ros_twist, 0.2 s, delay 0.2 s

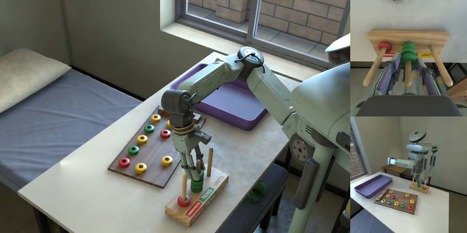R 390 322 124, -31 -14 -94, 40 -92 0, 39. Base. Camera -376 884 1065, 67 -42 -61, -51 -86 2

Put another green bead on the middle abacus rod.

twist: {linear: {x: 0.000, y: 0.000, z: 0.000}, angular: {x: 0.00, y: 0.00, z: 0.00}}
gripper: {position: 0.030}
cmd_vel: {linear: {x: 0.000, y: 0.000}, angular: {z: 0.00}}
